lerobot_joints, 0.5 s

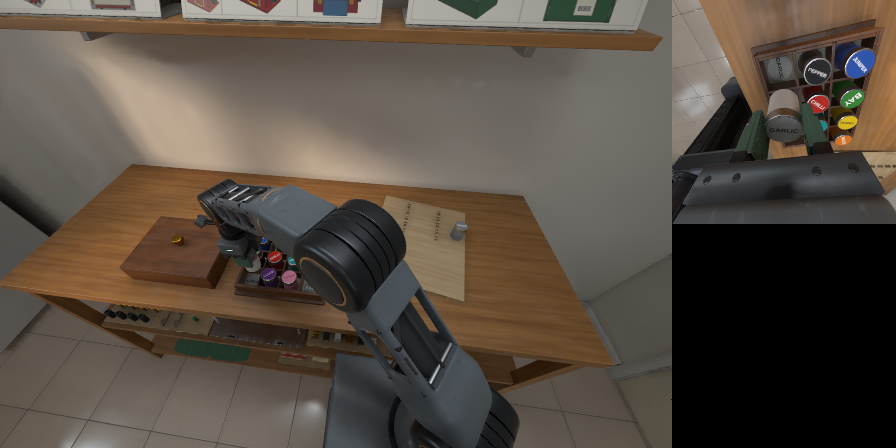R joints -57 37 79 0 64 -33, 356 446 1032, 0 -1 -100, 100 -1 0, 40. Torso joints 543. Base. Camera 18 177 1569, 66 8 -75, 13 -99 0
{"j1.pos": -56.5, "j2.pos": 37.2, "j3.pos": 78.9, "j4.pos": -0.3, "j5.pos": 64.1, "j6.pos": -32.8, "grip.pos": 43, "t1.pos": 543.3, "forward.pos": 0.0, "left.pos": 0.0, "turn_left.pos": 0.0}

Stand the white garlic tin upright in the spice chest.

{"j1.pos": -58.1, "j2.pos": 41.0, "j3.pos": 76.0, "j4.pos": -0.1, "j5.pos": 63.0, "j6.pos": -31.5, "grip.pos": 32, "t1.pos": 543.4, "forward.pos": 0.0, "left.pos": 0.0, "turn_left.pos": 0.0}
